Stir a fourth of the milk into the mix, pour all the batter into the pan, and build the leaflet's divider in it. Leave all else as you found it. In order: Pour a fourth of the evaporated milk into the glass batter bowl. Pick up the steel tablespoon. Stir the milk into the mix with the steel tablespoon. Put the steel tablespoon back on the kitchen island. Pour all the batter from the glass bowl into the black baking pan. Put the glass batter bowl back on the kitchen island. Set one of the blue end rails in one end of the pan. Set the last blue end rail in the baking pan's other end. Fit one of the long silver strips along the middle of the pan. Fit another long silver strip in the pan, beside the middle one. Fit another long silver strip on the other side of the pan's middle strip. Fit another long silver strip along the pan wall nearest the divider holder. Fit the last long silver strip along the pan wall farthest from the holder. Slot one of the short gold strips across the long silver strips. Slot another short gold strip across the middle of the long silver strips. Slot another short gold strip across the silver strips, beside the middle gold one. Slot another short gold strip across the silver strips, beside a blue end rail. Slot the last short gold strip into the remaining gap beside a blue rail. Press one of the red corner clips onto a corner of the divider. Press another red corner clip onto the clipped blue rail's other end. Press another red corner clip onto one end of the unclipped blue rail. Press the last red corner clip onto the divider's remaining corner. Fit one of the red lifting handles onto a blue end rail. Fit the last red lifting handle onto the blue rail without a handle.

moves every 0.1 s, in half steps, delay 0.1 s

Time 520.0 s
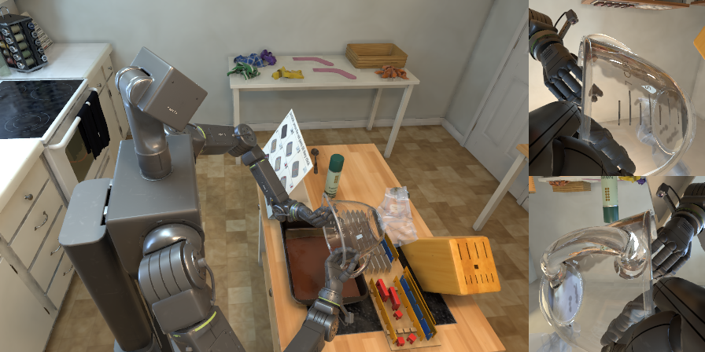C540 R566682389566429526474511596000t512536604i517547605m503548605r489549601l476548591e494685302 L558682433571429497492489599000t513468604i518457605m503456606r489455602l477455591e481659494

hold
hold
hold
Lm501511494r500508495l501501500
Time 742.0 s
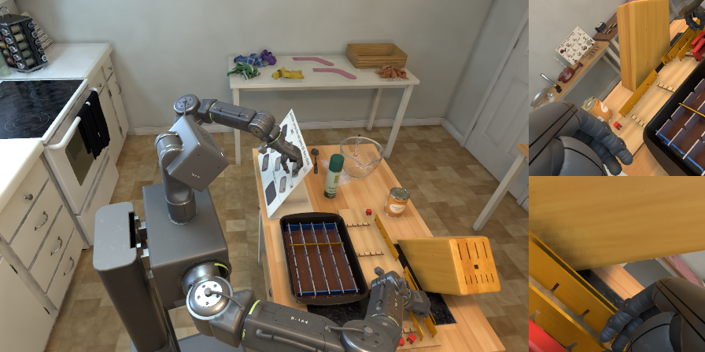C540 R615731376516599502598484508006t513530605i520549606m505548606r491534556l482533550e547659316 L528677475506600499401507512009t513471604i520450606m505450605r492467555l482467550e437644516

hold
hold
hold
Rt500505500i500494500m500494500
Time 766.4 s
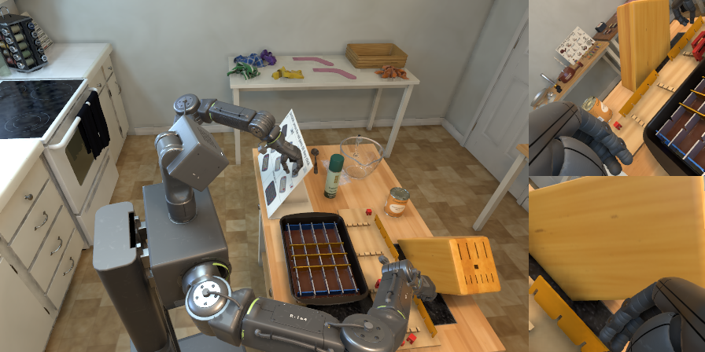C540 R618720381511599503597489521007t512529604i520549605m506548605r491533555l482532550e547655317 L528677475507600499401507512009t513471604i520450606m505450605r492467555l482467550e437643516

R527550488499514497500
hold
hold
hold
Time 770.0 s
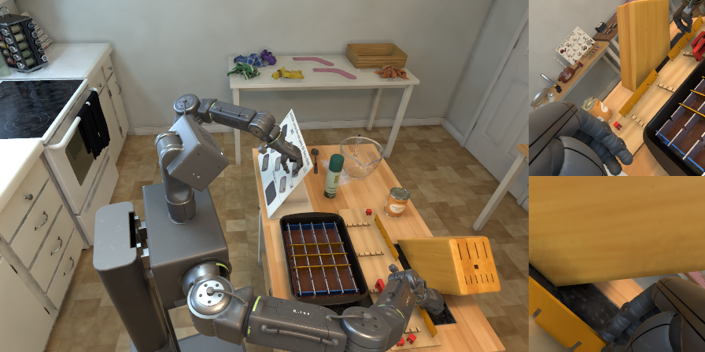C540 R626732379512599501599488509000t512535603i520544605m505544605r492534551l482533546e549663325 L527677475506600499401507512009t513471604i520450606m505450605r492467555l482467550e437643516

hold
R496486498e503490503
R496462498t507536476r500501498l500501498e499476497
R496432500502498501500e496460489
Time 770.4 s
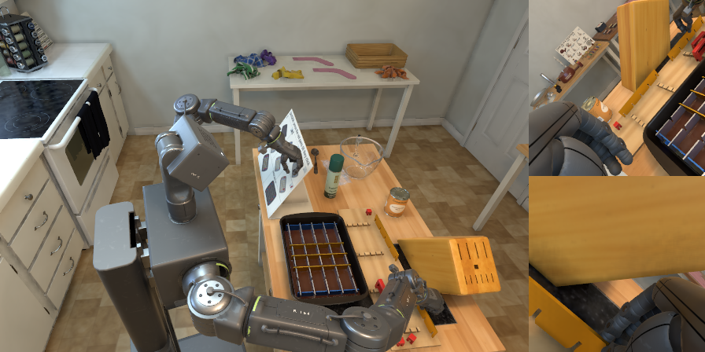C540 R626731379512599501599488509000t512535603i520544605m505544605r492534549l482534544e549662325 L528677475506600499401507512009t513471604i520450606m505450605r492467555l482467550e437643516

R488404501502494501500
R475406506500486500500
R454434514500472500500r500501500
R438468520500460500500
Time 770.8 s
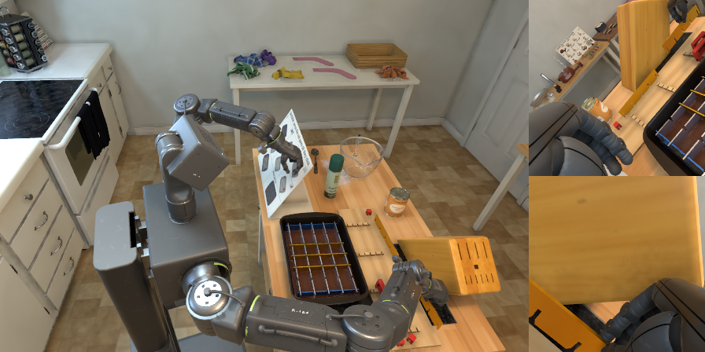C540 R625718380512599502598488513000t512535603i520544605m505544605r492534547l482535543e548655321 L528677475506600499401507512009t513471604i520450606m505450605r492467555l482467550e437643516

R430490523503454499500
R428498524503452499500
R427500526502452501500e486494467
R427498526502452501500e486490472
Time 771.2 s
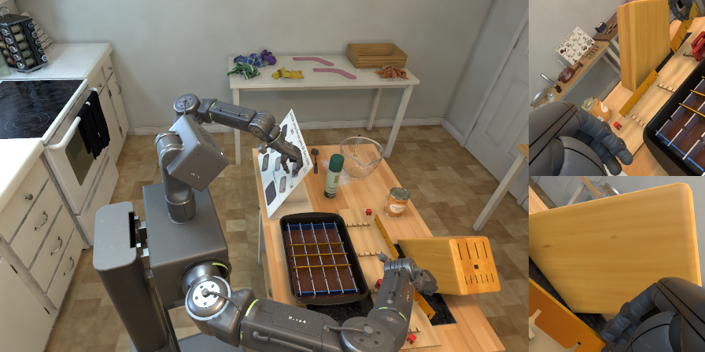C540 R614714384512599505592487536000t512535603i520544605m505544605r492535547l482535543e545653313 L528677475506600499401507512009t513471604i520450606m505450605r492467555l482467550e437643516

R427498526502452501500
R425500525502452501500
R427500526503452499500
R426500528503452499500
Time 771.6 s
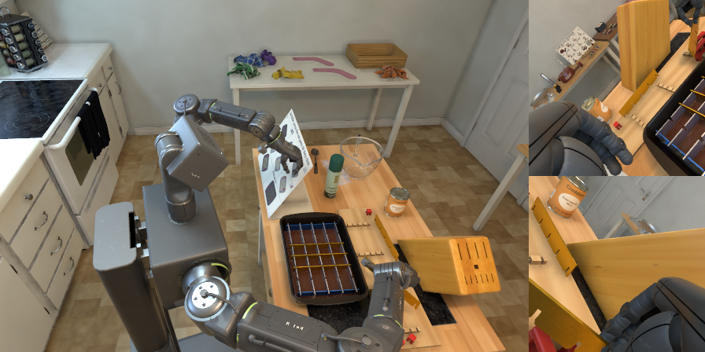C540 R602714389510599509579486560000t512535603i520544605m505544605r492535547l482535543e543651308 L527677475506600499401507512009t513471604i520450606m505450605r492467555l482467550e437644516

R426500528502452501500
R426500528502452501500
R427500526502452501500e497492497
R427498526502452501500
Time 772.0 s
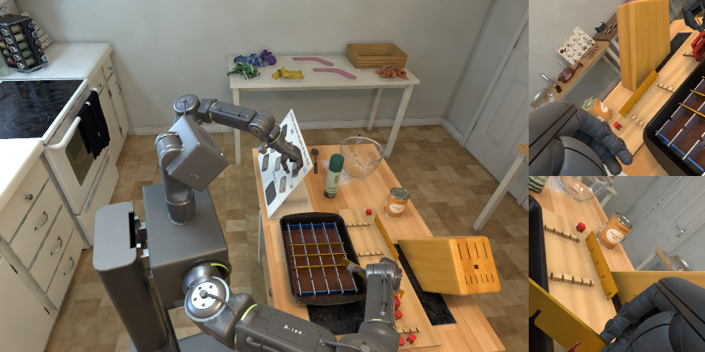C540 R590714394508599512559486580000t512535603i520544605m505544605r492535547l482535543e541651305 L528677475506600499401507512009t513471604i520450606m505450605r492467555l482467550e437644516

R427498526503452499500
R426500528503452499500
R426500528503452499500
R426500528502452501500
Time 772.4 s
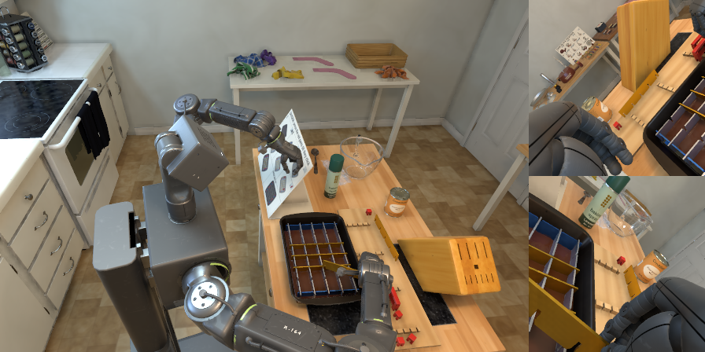C540 R577714398505599515534485593000t512535603i520544605m505544605r492535547l482535543e541651305 L527677475506600499401507512009t513471604i520450606m505450605r492467555l482467550e437643516

R426500528502450501500
R432510524502454501500t506535476m498480486r500501499
R444534521502464501500
R461546513502476501500e510532516
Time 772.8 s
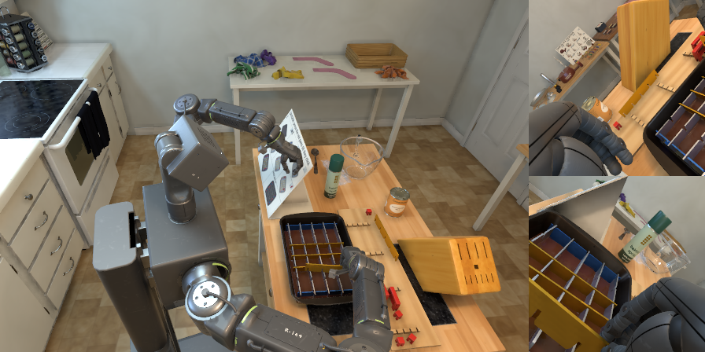C540 R565714403501599516507484599000t512535603i520544605m505544605r492535547l482535543e542655306 L527677475506600499401507512009t513471604i520450606m505450605r492467555l482467550e437643516

R477536507
R488516501500494500500
hold
hold
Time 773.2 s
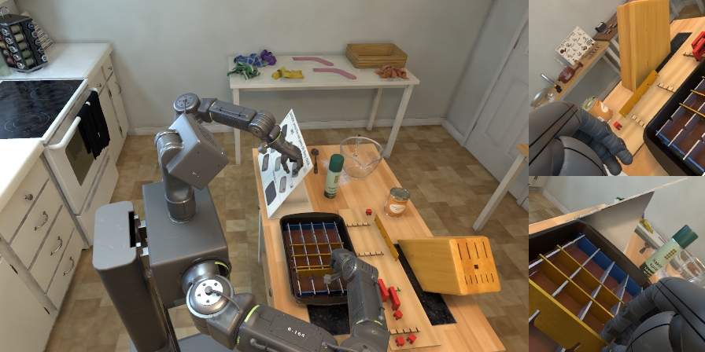C540 R560721405499599516496484599000t512535603i520544605m505544605r492536547l482535543e543659308 L528677475506600499401507512009t513471604i520450606m505450605r492467555l482467550e437643516

hold
R499504497502502501500
R499512497504504502500
R499522497
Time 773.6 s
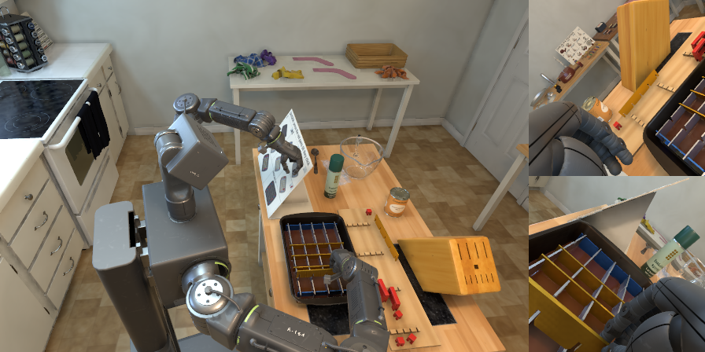C540 R560721405499599516496484599000t512535603i520544605m505544605r492536547l482535543e543659308 L527677475506600499401507512009t513471604i520450606m505450605r492467555l482467550e437643516

R498530499
R498534499
R498536499
R498532499
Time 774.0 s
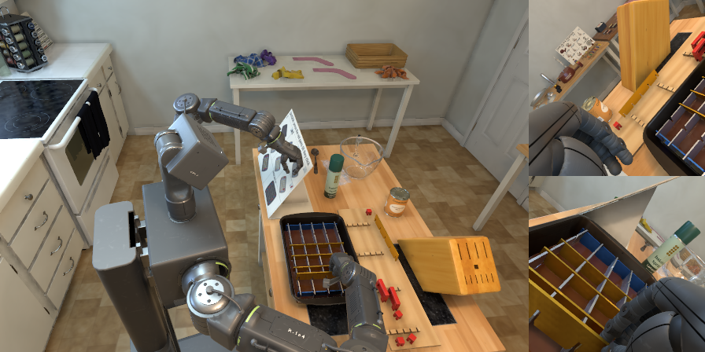C540 R560726405498598518497482598000t512535603i520544605m505544605r492536547l482535543e543662308 L527677475506600499401507512009t513471604i520450606m505450605r492467555l482467550e437643516

R496528498
R498522499
R498520499
R498514499
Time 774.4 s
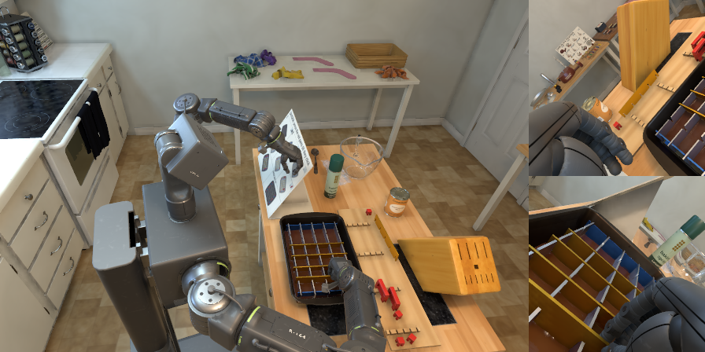C540 R560731405498598518497482598000t512535603i520544605m505544605r492536547l482535543e543665309 L527677475506600499401507512009t513471604i520450606m505450605r492467555l482467550e437643516

hold
hold
hold
hold
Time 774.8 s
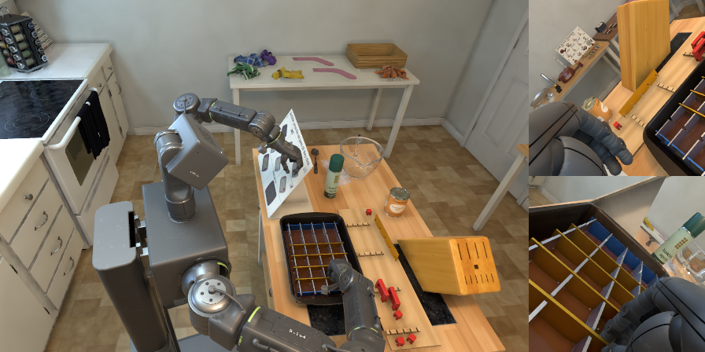C540 R560733405498598518497482598000t512535603i520544605m505544605r492536547l482535543e544666309 L527677475506600499401507512009t513471604i520450606m505450605r492467555l482467550e437643516

hold
Rt504528485i496484492m498484490
Rt501510496i499494498m499494497
Rt500499500i500501500m500501500
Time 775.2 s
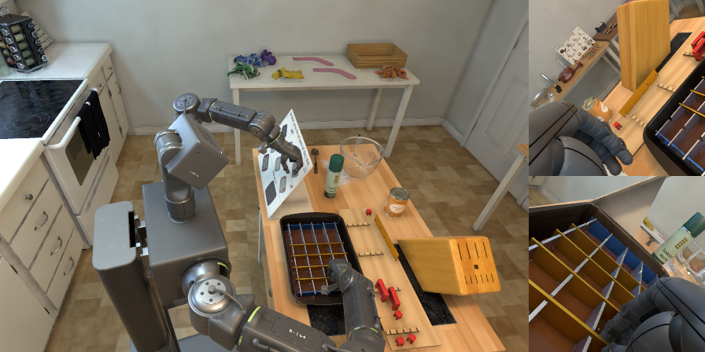C540 R560733405498598518497482598000t512535603i520544605m505544605r492536547l482535543e544666309 L528677475506600499401507512009t513471604i520450606m505450605r492467555l482467550e437643516

Rt500499500i501501500
Rt500499500i500502500m500502500
Rt500499500i500502500m500502500
Rt500497499i500504499m500504499
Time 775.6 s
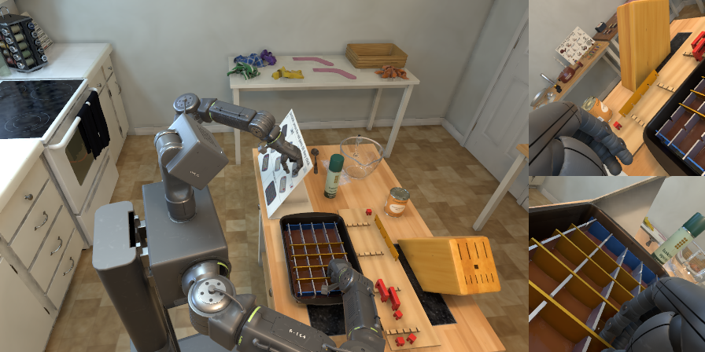C540 R560733405498598518497482598001t512532604i520546606m505546606r492536547l482535543e544666309 L528677475506600499401507512009t513471604i520450606m505450605r492467555l482467550e437643516

hold
Ri500503500m500502500
Rt501499501r500499501l500499501
Rr500498505l500498504
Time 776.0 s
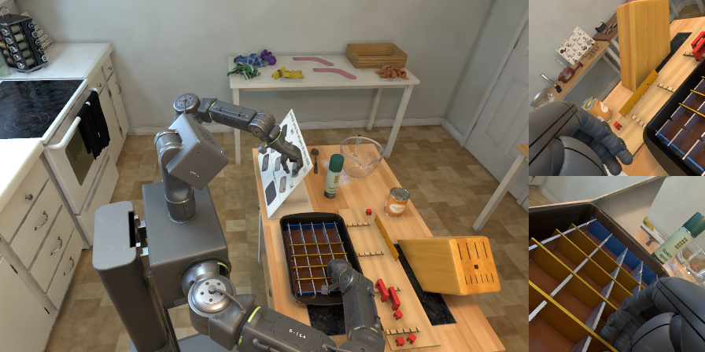C540 R560733405498598518497482598007t512530603i520549605m505550605r492536547l482535543e544666309 L528677475506600499401507512009t513471604i520450606m505450605r492467555l482467550e437643516

Rr500499504l500499503
Rt500500501r500499506l501499505
hold
Rr500499504l501499503
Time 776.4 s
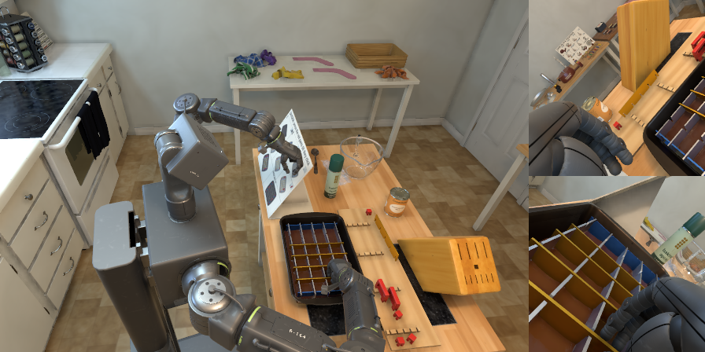C540 R560733405498598518497482598008t513529604i520550605m505550605r492535551l482534546e544666309 L527677475506600499401507512009t513471604i520450606m505450605r492467555l482467550e437643516

hold
Rl500500501
R498488499t500501500i500499500m500499500l500500501
R498466499e501478498
